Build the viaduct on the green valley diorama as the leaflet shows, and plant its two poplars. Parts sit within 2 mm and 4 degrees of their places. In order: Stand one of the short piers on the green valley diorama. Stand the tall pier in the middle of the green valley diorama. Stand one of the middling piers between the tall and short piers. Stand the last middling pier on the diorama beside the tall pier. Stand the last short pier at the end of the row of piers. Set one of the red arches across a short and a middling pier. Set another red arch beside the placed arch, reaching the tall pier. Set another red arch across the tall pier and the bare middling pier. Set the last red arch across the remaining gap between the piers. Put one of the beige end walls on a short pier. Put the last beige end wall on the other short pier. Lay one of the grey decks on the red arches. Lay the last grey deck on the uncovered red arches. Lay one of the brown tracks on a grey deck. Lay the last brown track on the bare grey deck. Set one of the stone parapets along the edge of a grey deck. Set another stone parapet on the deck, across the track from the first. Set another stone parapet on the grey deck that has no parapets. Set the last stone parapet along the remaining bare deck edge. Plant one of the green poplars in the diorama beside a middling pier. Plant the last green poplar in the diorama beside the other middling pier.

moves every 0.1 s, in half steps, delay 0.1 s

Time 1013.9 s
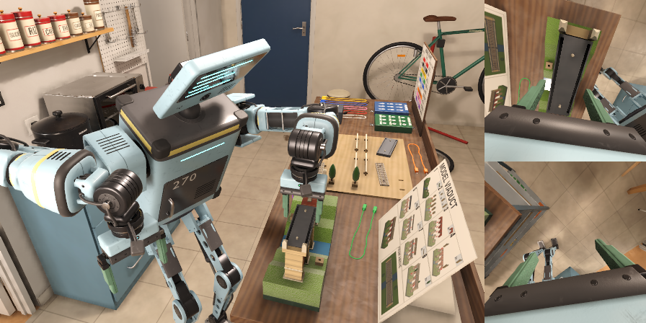C529 R439648390499600501426500433110e366584411 L535649439499600501406498534074e561610509

hold
hold
hold
L500500500 B498503500
B495508500
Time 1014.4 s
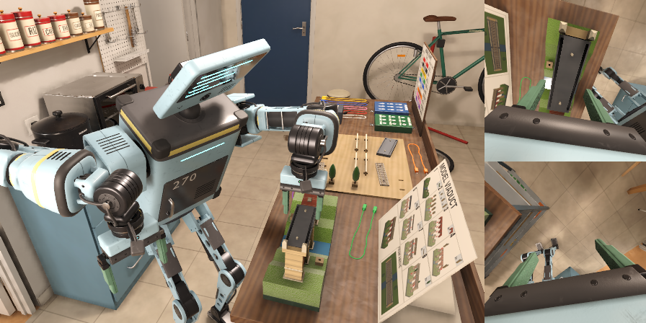C529 R439648390500600501426500433110e366584412 L535648439499600501406498534074e561609510

B492514500
B489519500
B486524500
B483528499
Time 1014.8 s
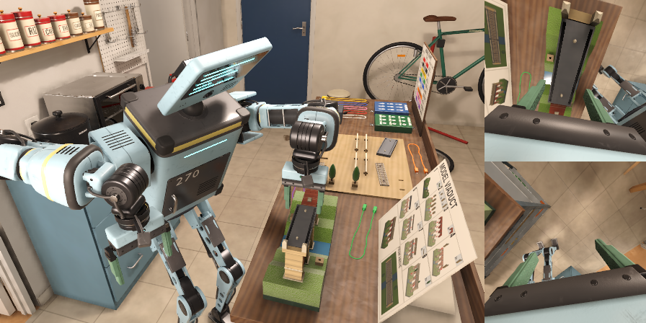C529 R442648399500600501426501433110e368584420 L537648447499600501406498534074e563609518

B481532499
B480534500
B480536500
B479536499
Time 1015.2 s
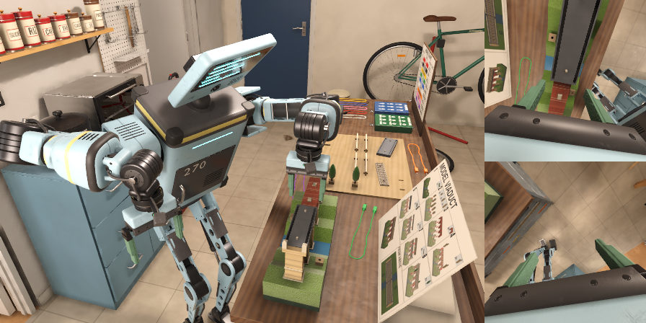C529 R447648415500600501426500433110e373584436 L542648463499600501406498534074e568609534

B479536499
B480534500
B481532500
B483529500
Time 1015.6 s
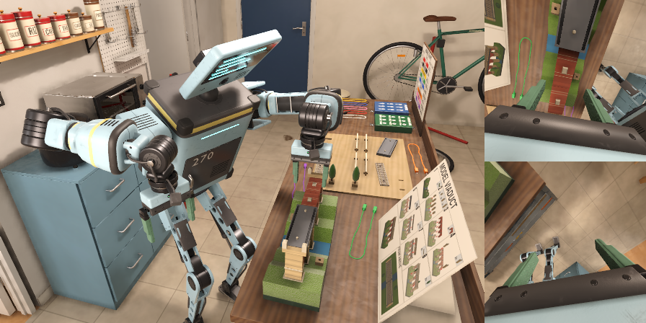C529 R452648432499600501426500433110e378584453 L547648480499600501406498534074e573609550

B485526499
B488521499
B490516500
B494510500
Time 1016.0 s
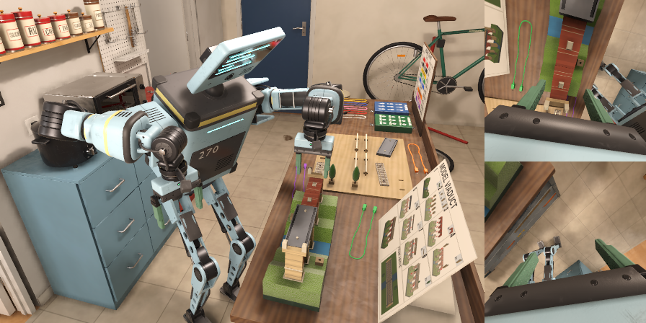C529 R455648442499600501426500433110e381584464 L551648490499600501406498534074e577609561

B497505500
hold
hold
hold
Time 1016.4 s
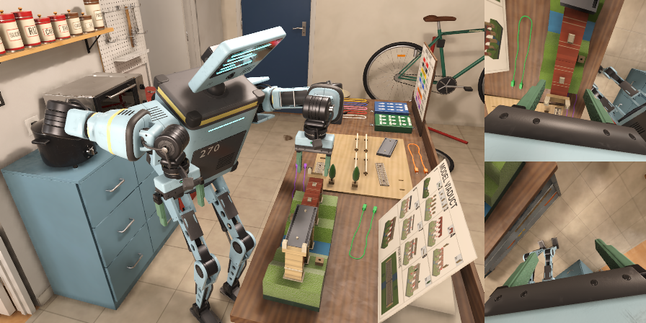C529 R455648443499600501426500433110e382584465 L551648491499600501406498534074e577609562

hold
hold
L502488502
L506478508
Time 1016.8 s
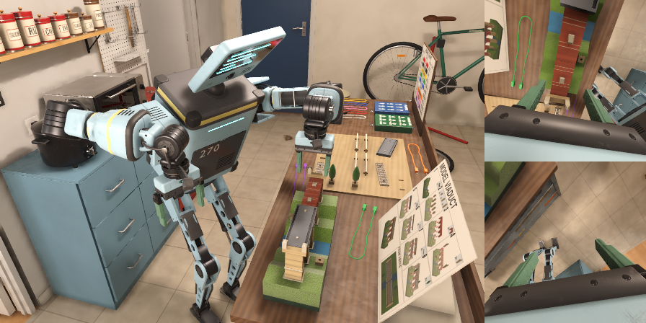C529 R455648443499600501426500433110e382584465 L551647492499600501406498534074e577609562

L526480530
L546492554500500500503e536494556
L563506571500502500500e547500576
L569518579500506500500e549510586
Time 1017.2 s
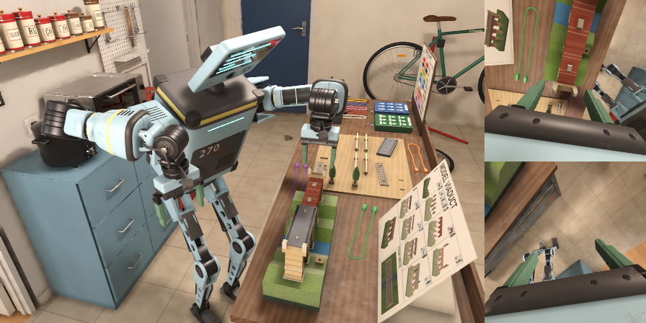C529 R455648443500600501426500433110e382584465 L560645502499600501406499535077e584608573

L571528579500506500500e545520588
L569528577500504500500e537524590
L569528579502504500500e531524590
L569528579502504500500e523520586
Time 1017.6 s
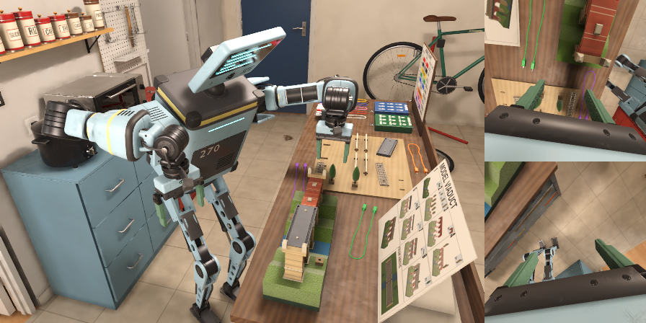C529 R455648443500600501426501433110e382584465 L575651519499600500408499539077e592613592

L569530579500504500500e519524590
L569528577e513522590
L569532579502504500500e507522584
L569524577
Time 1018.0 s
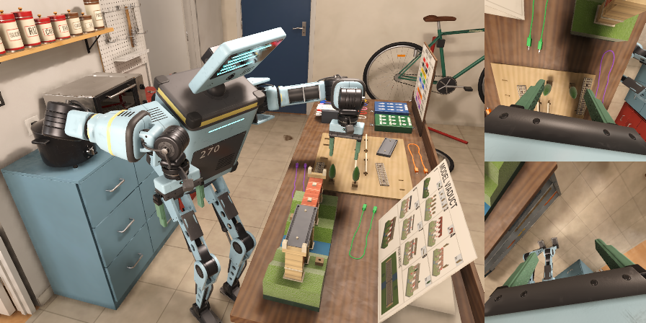C529 R455648443500600501426501433110e382584465 L590658536499600500409499541077e595617611

L569530579500504500500
L569532579
L569528579500504498500
L569528579
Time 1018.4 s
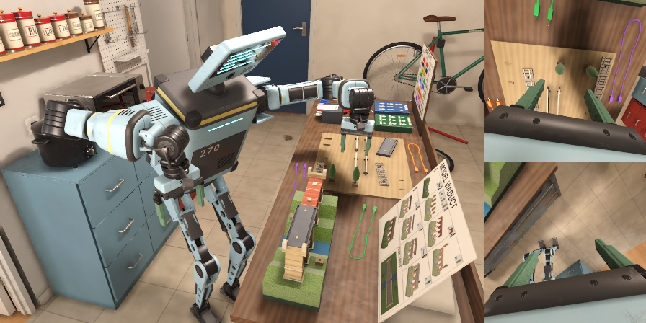C529 R455648443500600501426500433110e382584465 L605664553499600500410499544077e594622628

L569528579502504500500
L569530579
L569530577500504500500e484504548
L569528579
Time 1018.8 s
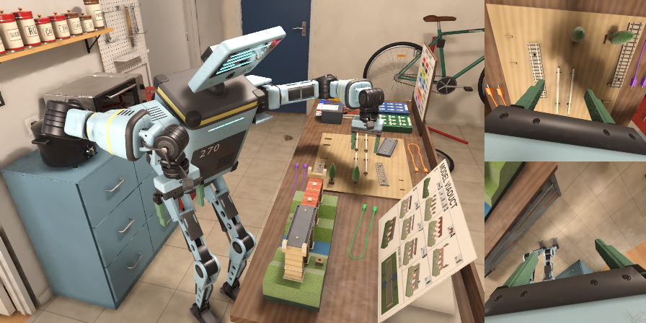C529 R455648443500600501426500433110e382584465 L620671570499600501411499546077e590624640

L569528579500504498500
L569530579
L569528577500504498500
L569528579
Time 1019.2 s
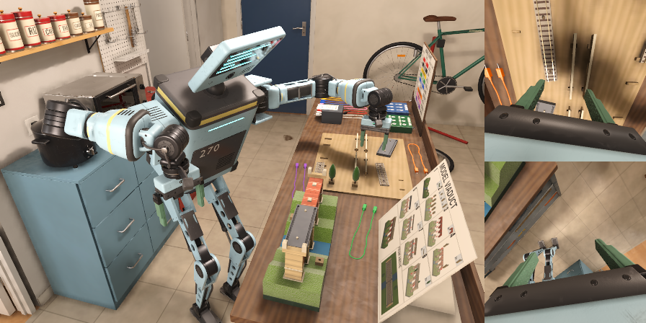C529 R455648443500600501426500433110e382584465 L635677587499600500413499548077e588626647

L569528579500504500500
L569530579
L569530577500504498500
L567528575
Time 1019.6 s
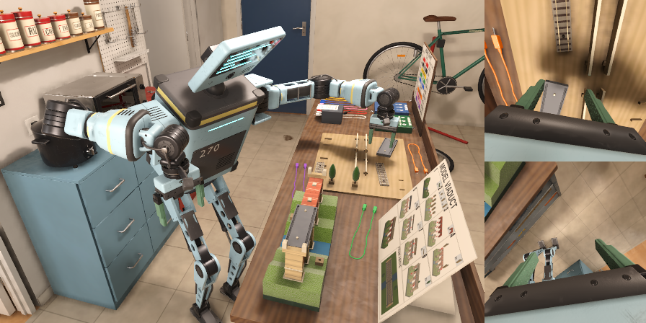C529 R455648443500600501426500433110e382584465 L650683604499600500414499551077e587628648

L563526571500502498500e512502480
L557522566500504498500e514500474
L544516548
L528512530
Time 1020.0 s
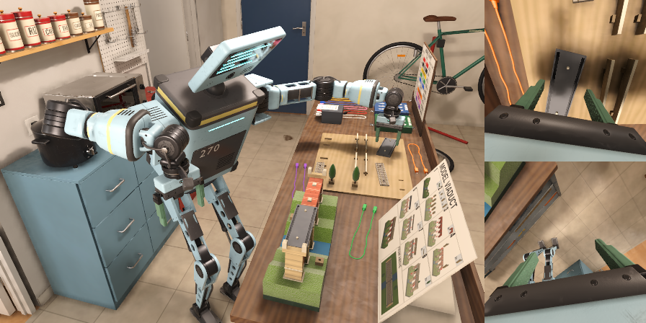C529 R455648443500600501426500433110e382584465 L662688618500600499415500553077e589628643

L514506512
L506502506502500500500
hold
L502500500
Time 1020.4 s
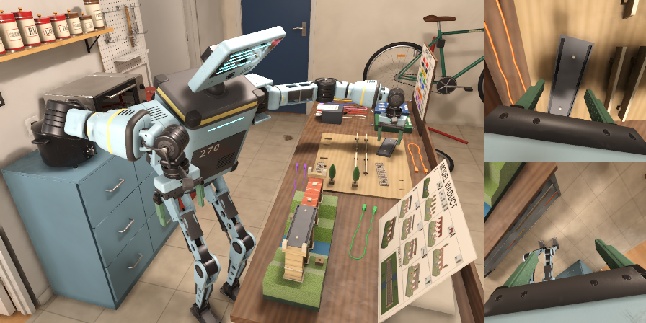C529 R455648443499600501426500433110e382584465 L664689620500600500415500553077e590629641

hold
hold
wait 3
L500508500
L498518502
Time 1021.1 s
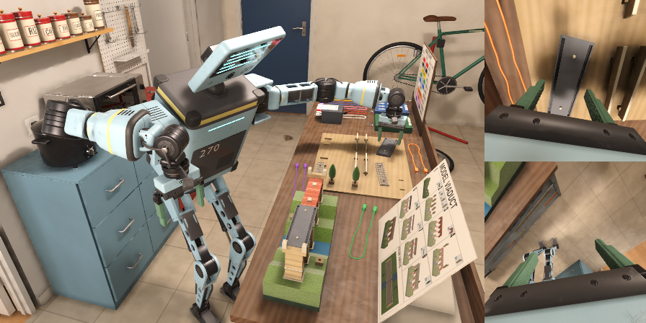C529 R455648443499600501426500433110e382584465 L664689620500600500415500553077e590629641

L498528502498500500500
L498532502
L498524500
L498516500
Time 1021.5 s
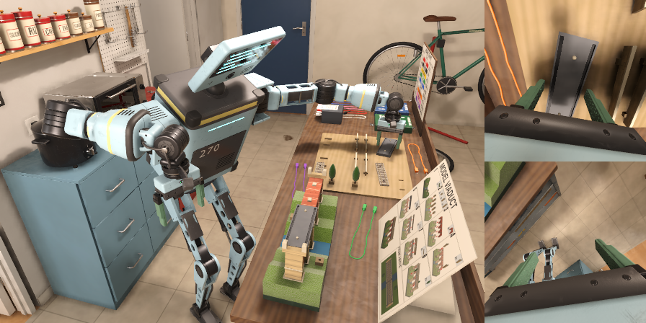C529 R455648443499600501426500433110e382584465 L664695620500600499415500553077e590631641

hold
hold
L500500500500500500460
L500500500500500500460
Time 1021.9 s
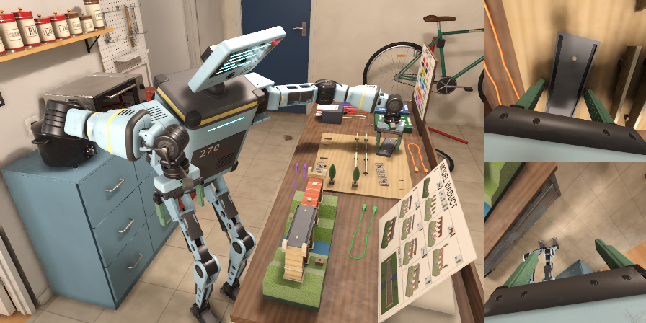C529 R455648443500600501426500433110e382584465 L664696620500600499415500553072e590631641

L500500500500500500460
L500500500500500500460
L500500500500500500490
L500500500500500500490
L500500500500500500490
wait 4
L500488500
L498472498
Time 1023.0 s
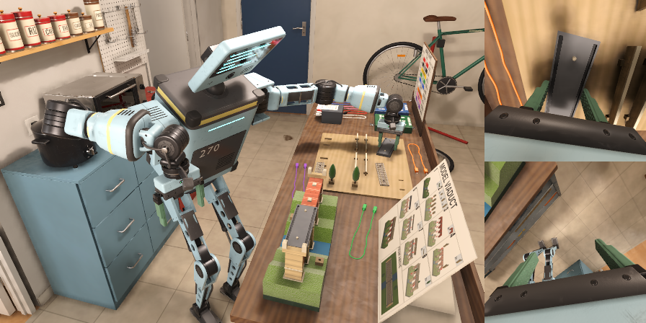C529 R455648443499600501426500433110e382584465 L664695620500600499415500553060e590631641

L488452482
L474440464
L460440442
L449450426500496500500
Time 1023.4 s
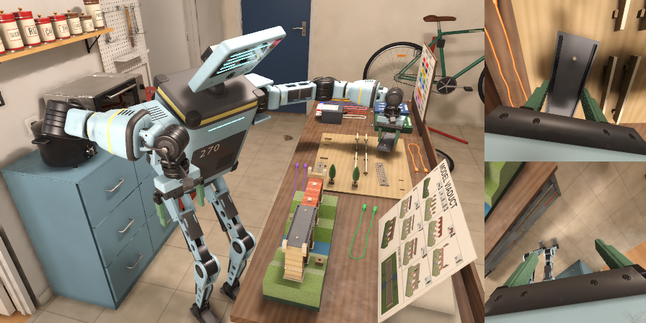C529 R455648443499600501426500433110e382584465 L658684613500600499415501553060e588628646

L443462418
L439468417500496500500
L437472415500496502500e502488496
L439472415498496502500
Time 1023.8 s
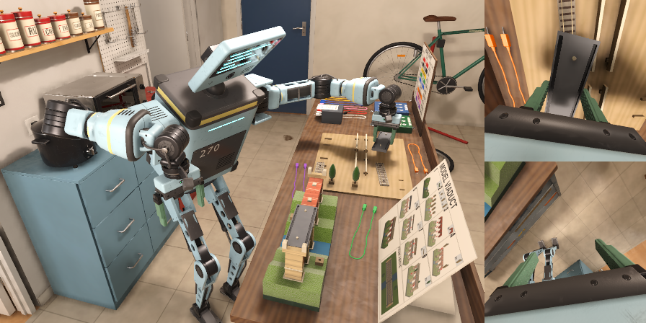C529 R455648443499600501426500433110e382584465 L646677596501600500413501550060e588626647

L439472413498496502500
L439472413500496500500
L439472415500496500500
L439472415
